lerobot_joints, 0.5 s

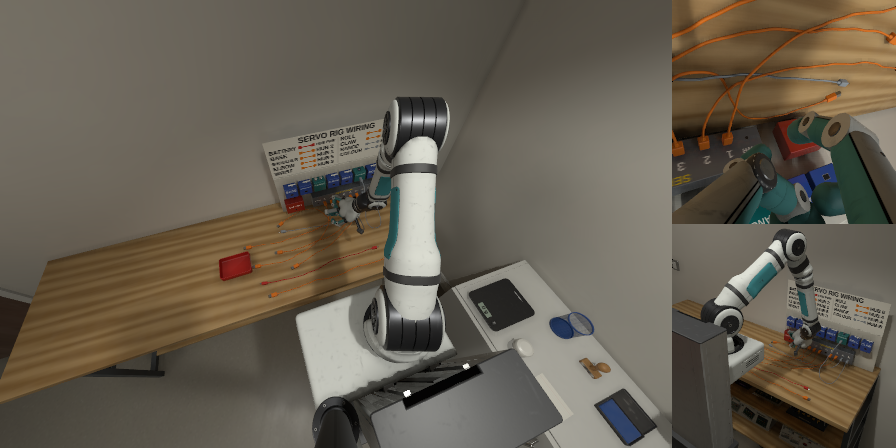R joints 20 45 118 -91 -38 27, 576 -25 141, 43 50 -76, 49 58 66, 38, tips 0 28 100, 17 -6 147, 16 22 108, -15 20 107, -17 -6 147. Torso joints 875. Camera 10 162 950, 53 -18 -83, -33 -95 0
{"j1.pos": 20.2, "j2.pos": 44.5, "j3.pos": 118.0, "j4.pos": -90.8, "j5.pos": -38.0, "j6.pos": 26.7, "grip.pos": 24, "thumb_x.pos": 0.0, "thumb_y.pos": 28.3, "thumb_z.pos": 99.6, "index_x.pos": 17.2, "index_y.pos": -5.6, "index_z.pos": 146.9, "middle_x.pos": 16.1, "middle_y.pos": 21.6, "middle_z.pos": 107.9, "ring_x.pos": -15.3, "ring_y.pos": 20.5, "ring_z.pos": 107.3, "little_x.pos": -17.3, "little_y.pos": -5.8, "little_z.pos": 146.6, "t1.pos": 874.8}

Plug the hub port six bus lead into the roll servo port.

{"j1.pos": 7.6, "j2.pos": 50.2, "j3.pos": 115.6, "j4.pos": -107.5, "j5.pos": -43.6, "j6.pos": 20.4, "grip.pos": 24, "thumb_x.pos": 0.0, "thumb_y.pos": 28.2, "thumb_z.pos": 99.7, "index_x.pos": 17.5, "index_y.pos": -6.4, "index_z.pos": 146.9, "middle_x.pos": 16.1, "middle_y.pos": 21.7, "middle_z.pos": 107.9, "ring_x.pos": -15.4, "ring_y.pos": 20.6, "ring_z.pos": 107.4, "little_x.pos": -16.9, "little_y.pos": -6.2, "little_z.pos": 147.1, "t1.pos": 874.8}
